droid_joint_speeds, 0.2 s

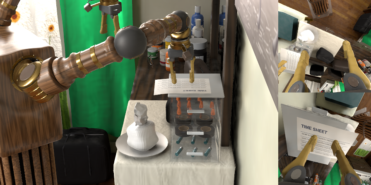R joints 128 43 52 84 -66 -82 -21, 536 -325 565, 6 -4 -100, -79 61 -7, 44. L joints 155 -9 37 79 -9 -75 40, 430 -15 671, 0 1 -100, 0 100 1, 100. Torso joints 506. Camera -400 -1506 1223, 49 76 -43, 84 -55 -3

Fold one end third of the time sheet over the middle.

[0.54, -0.11, -0.26, 1.40, -0.83, 0.41, 1.41, 0.56, -0.02, -0.01, 0.00, -0.04, 0.00, -0.01, 0.00, 0.00, 0.000]
